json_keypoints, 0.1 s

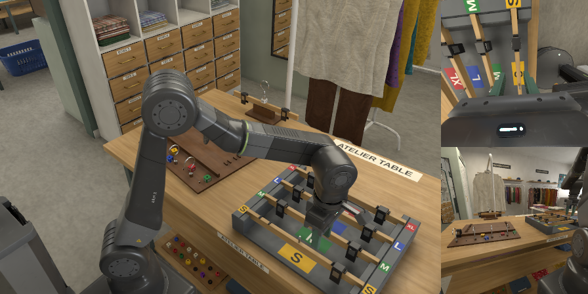R 383 -374 133, 0 0 -100, -100 7 0, 38. Base. Camera -178 -564 834, 59 54 -59, 65 -76 -5
{"arm": {"points": [382.4, -373.7, 253.1, 411.9, -376.2, 133.2, 353.8, -371.9, 133.0]}, "base": [0.0, 0.0, 0.000]}

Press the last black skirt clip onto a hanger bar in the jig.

{"arm": {"points": [393.6, -323.4, 254.2, 423.0, -325.5, 134.3, 364.9, -321.2, 134.1]}}
